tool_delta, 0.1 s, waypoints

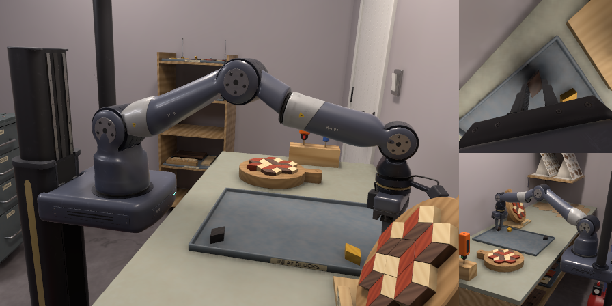R 348 373 672, 6 100 -4, -58 1 -81, 28. Base. Camera 404, 1 27 96, 100 -4 0

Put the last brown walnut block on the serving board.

R500501500500499499472 B500500500
